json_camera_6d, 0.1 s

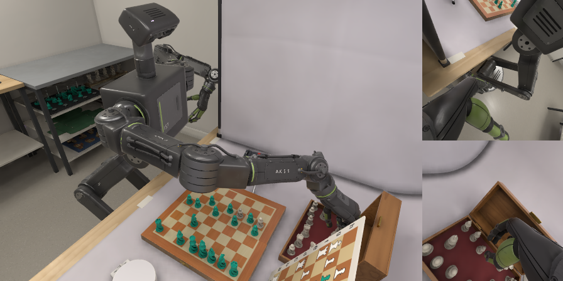R 364 245 771, 2 84 54, 94 17 -30, 22, tips 15 28 124, 24 65 125, 6 66 126, -10 40 66, -21 39 60. L -125 -156 1339, -86 36 35, -25 -92 31, 96, tips 15 12 123, 21 -106 124, 4 -106 125, -13 -107 122, -28 -104 102. Base. Camera 1453, -1 -84 -55
{"right": {"position": [0.364, 0.245, 0.771], "rotation": [0.344, -0.516, 0.784, 0.939, 0.170, -0.300], "gripper": 0.022, "thumb": [0.015, 0.028, 0.124], "index": [0.024, 0.065, 0.125], "middle": [0.006, 0.066, 0.126], "ring": [-0.010, 0.040, 0.066], "little": [-0.021, 0.039, 0.060]}, "left": {"position": [-0.125, -0.156, 1.339], "rotation": [-0.437, -0.182, -0.881, -0.250, -0.916, 0.313], "gripper": 0.096, "thumb": [0.015, 0.012, 0.123], "index": [0.021, -0.106, 0.124], "middle": [0.004, -0.106, 0.125], "ring": [-0.013, -0.107, 0.122], "little": [-0.028, -0.104, 0.102]}, "base": [0.000, 0.000, 0.000]}

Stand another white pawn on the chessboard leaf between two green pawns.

{"right": {"position": [0.363, 0.251, 0.775], "rotation": [0.343, -0.516, 0.785, 0.939, 0.169, -0.299], "gripper": 0.022, "thumb": [0.015, 0.028, 0.124], "index": [0.024, 0.065, 0.125], "middle": [0.006, 0.066, 0.126], "ring": [-0.010, 0.041, 0.065], "little": [-0.021, 0.039, 0.060]}, "left": {"position": [-0.125, -0.156, 1.339], "rotation": [-0.437, -0.182, -0.881, -0.250, -0.916, 0.313], "gripper": 0.096, "thumb": [0.015, 0.012, 0.123], "index": [0.021, -0.106, 0.124], "middle": [0.004, -0.106, 0.125], "ring": [-0.013, -0.107, 0.122], "little": [-0.028, -0.104, 0.102]}, "base": [0.000, 0.000, 0.000]}
